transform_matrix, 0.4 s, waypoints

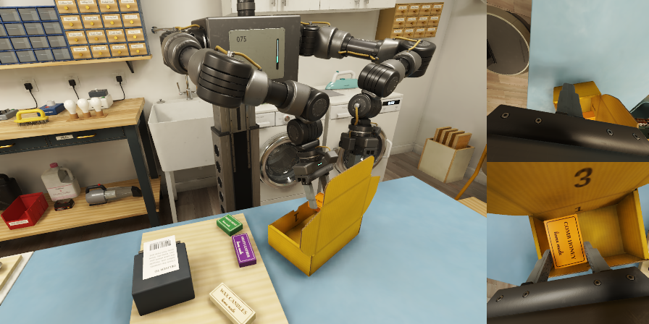R 517 -19 870, 35 8 -93, 22 -98 0, 58. L 478 140 893, 13 -19 -97, 98 -13 15, 0. Base. Camera 963 -462 1304, -81 37 -45, 44 90 -5
right matrix: 0.911 0.217 0.350 0.517 0.203 -0.976 0.075 -0.019 0.358 0.003 -0.934 0.870; gripper: 0.058
left matrix: 0.151 0.980 0.127 0.478 0.974 -0.125 -0.187 0.140 -0.168 0.152 -0.974 0.893; gripper: 0.000
base: 0.000 0.000 0.000

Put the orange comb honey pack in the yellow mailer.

right matrix: 0.911 0.223 0.346 0.517 0.209 -0.975 0.078 -0.019 0.354 0.001 -0.935 0.830; gripper: 0.056
left matrix: 0.151 0.980 0.127 0.478 0.974 -0.125 -0.189 0.140 -0.169 0.152 -0.974 0.891
base: 0.000 0.000 -0.001
